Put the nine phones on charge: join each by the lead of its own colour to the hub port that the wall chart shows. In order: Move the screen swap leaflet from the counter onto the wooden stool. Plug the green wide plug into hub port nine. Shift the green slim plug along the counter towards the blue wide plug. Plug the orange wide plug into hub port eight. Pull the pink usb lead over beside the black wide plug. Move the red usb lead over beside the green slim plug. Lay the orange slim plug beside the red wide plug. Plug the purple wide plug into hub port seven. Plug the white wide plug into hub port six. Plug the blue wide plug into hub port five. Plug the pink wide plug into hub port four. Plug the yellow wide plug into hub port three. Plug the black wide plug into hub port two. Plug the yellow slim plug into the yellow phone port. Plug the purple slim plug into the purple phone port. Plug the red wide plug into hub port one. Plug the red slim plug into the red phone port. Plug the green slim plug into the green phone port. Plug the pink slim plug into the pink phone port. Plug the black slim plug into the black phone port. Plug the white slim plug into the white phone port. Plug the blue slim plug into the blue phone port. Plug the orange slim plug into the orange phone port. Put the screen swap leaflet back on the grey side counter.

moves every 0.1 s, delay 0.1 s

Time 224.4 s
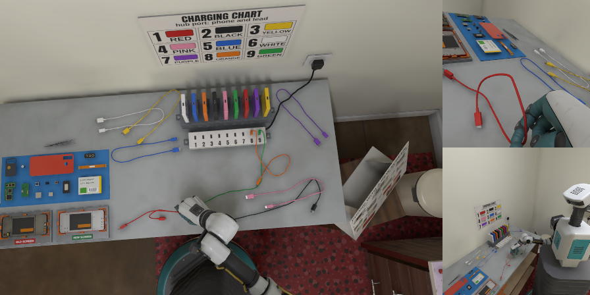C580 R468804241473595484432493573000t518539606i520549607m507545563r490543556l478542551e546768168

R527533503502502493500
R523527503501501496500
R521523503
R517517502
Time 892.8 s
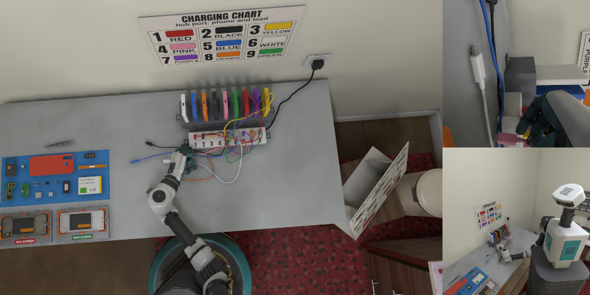C580 R473811294572562532479476595010t517529606i518565608m506543575r490540566l479539560e492774194

R500501500
R500502500i500499499
Rt500503499i500496498m500500499r500500499l500500499
Rt500501500i500499500m501500500r499500500l501500500
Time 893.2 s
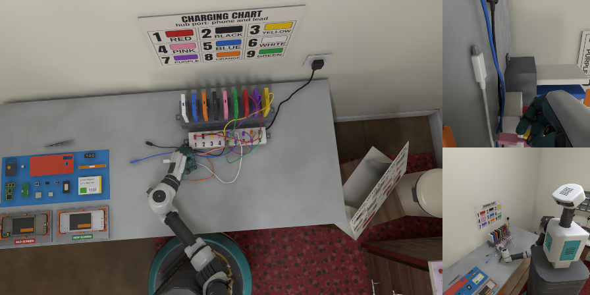C580 R474811294572562532479476595010t517529606i518565608m506543574r490540566l479539560e493774194

Rt500504499i500497499m500500499r500500499l500500499
Rt501506498i501494498m500500497r500500497l500500498
Rt501509496i502491496l501500497
Rt501505498i501494498m500500497r500500497l501501497
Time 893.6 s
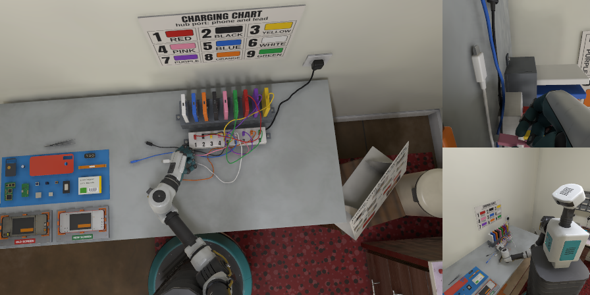C580 R474811294572562532479476595002t518534605i518560606m506543572r490540564l479539558e492774194

Rt501506498i501494498m500500497r500500497
Rt501507498m500500497l500500498
R500501499t501507497i501493497m500500497r500500497l500500498
Rt500508497i501492497m500500497l500500498
